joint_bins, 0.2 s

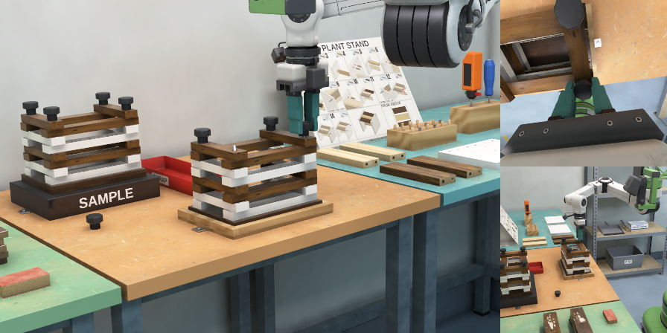R joints 64 100 -96 111 -83 80 38, 730 -60 976, 0 0 -100, 15 -99 0, 30. Torso joints 387. Base. Camera -577 856 1280, 83 -50 -23, -52 -85 -3

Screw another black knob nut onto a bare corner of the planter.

127 133 124 128 131 123 213 0 128 128 128 128
